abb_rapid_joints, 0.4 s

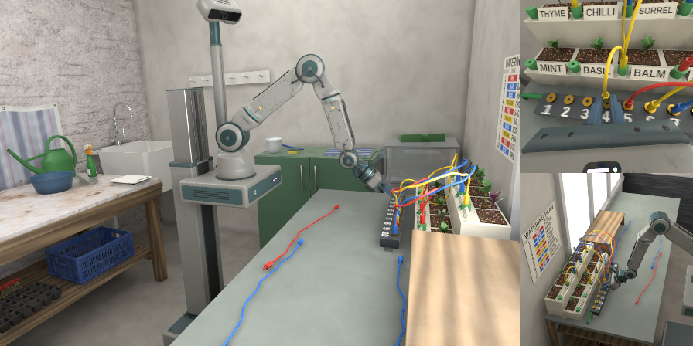R joints -12 47 2 117 4 -34 -3, 655 131 70, 75 14 -64, 18 -98 0, 13. Torso joints 521. Base. Camera 718 -1151 472, -42 88 -23, 91 42 -6
MoveAbsJ [-11.7,47.4,1.7,116.5,4.5,-34.0,-3.2], vmax, fine, tool0;
g_MoveTo 13.0;
Set_torso [520.8];
Set_base [0.0,0.0,0.0];

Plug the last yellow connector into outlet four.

MoveAbsJ [-11.7,50.4,1.7,115.2,4.3,-35.4,-3.2], vmax, fine, tool0;
g_MoveTo 0.0;
